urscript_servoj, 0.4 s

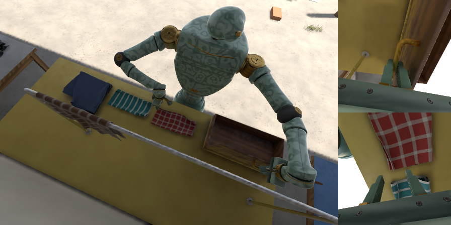R joints 70 52 -90 130 96 -102 22, 330 -188 94, 0 1 -100, 100 -1 0, 50. L joints 98 47 -71 55 141 -150 -22, 544 454 318, -12 0 -99, -99 -1 12, 10. Torso joints 353. Base. Camera 771 2 1073, -39 -10 -92, -38 92 6
servoj([1.2195, 0.9002, -1.5625, 2.2776, 1.6802, -1.7859, 0.3894]) # right
rq_move(140) # right
servoj([1.7020, 0.8282, -1.2426, 0.9528, 2.4668, -2.6105, -0.3818]) # left
rq_move(232) # left
set_torso([0.353])
set_base([0.000, 0.000, 0.0000])

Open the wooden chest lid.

servoj([1.2185, 0.9025, -1.5618, 2.2778, 1.6793, -1.7843, 0.3866]) # right
servoj([1.7311, 0.7807, -1.2959, 0.8623, 2.4222, -2.5469, -0.4630]) # left
rq_move(255) # left
set_base([0.000, 0.000, 0.0001])
